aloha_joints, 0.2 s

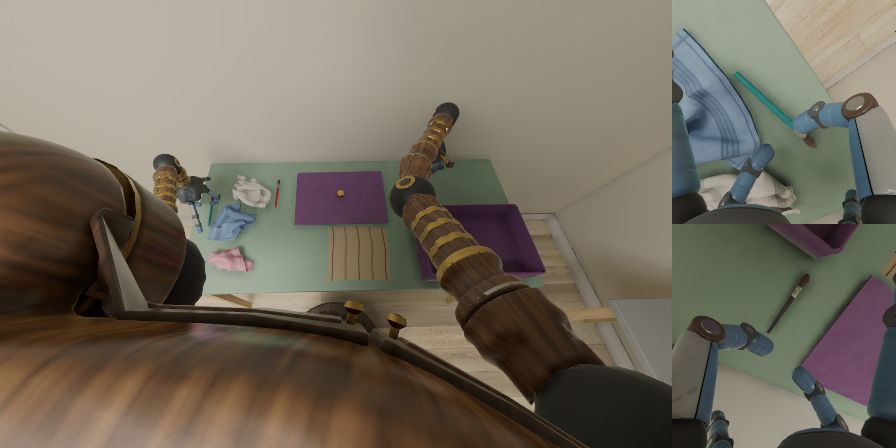R joints -31 59 67 51 -53 -86 -108, 846 -137 988, 0 0 -100, -6 100 0, 39, tips 0 -30 163, 146 0 158, 0 28 163, -143 0 161. L joints 86 39 -59 63 33 -86 -102, 461 793 852, 0 0 -100, -41 91 0, 39, tips 0 28 163, 146 0 158, 0 -31 163, -146 0 157. Torso joints 560. Base. Head 17 63. Camera 98 23 1784, 43 13 -89, 29 -96 0
[1.498, 0.675, -1.032, 1.099, 0.572, -1.499, -1.772, 0.20, 0.000, 0.028, 0.163, 0.146, 0.000, 0.158, 0.000, -0.031, 0.163, -0.146, 0.000, 0.157, -0.544, 1.038, 1.171, 0.886, -0.917, -1.509, -1.881, 0.20, 0.000, -0.030, 0.163, 0.146, 0.000, 0.158, 0.000, 0.028, 0.163, -0.143, 0.000, 0.161, 0.560, 0.000, 0.000, 0.000, 0.298, 1.100]

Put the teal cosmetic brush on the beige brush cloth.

[1.498, 0.673, -1.032, 1.096, 0.570, -1.495, -1.774, 0.16, 0.000, 0.023, 0.163, 0.145, 0.000, 0.158, 0.000, -0.027, 0.163, -0.146, 0.000, 0.158, -0.534, 1.041, 1.166, 0.872, -0.918, -1.506, -1.884, 0.16, 0.000, -0.027, 0.163, 0.146, 0.000, 0.158, 0.000, 0.024, 0.162, -0.146, 0.000, 0.157, 0.560, 0.000, 0.000, 0.000, 0.298, 1.100]
